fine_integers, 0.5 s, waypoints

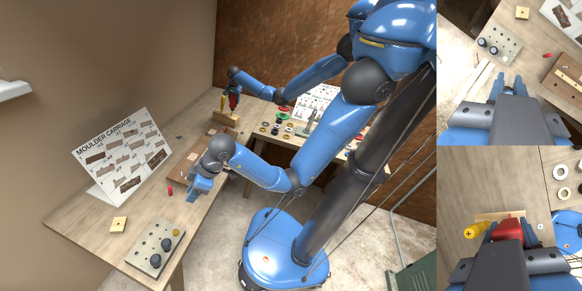R 597 -417 189, -2 -35 -94, -100 8 -1, 46. L 443 444 262, 34 15 -93, 41 -91 0, 23. Base. Camera 233 811 814, 27 -73 -63, -91 -40 8
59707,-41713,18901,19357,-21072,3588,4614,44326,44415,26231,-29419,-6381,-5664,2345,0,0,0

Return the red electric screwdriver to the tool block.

59606,-41697,16916,19321,-21030,3665,3644,44308,44409,26228,-29417,-6381,-5669,2345,-12,-2,-2
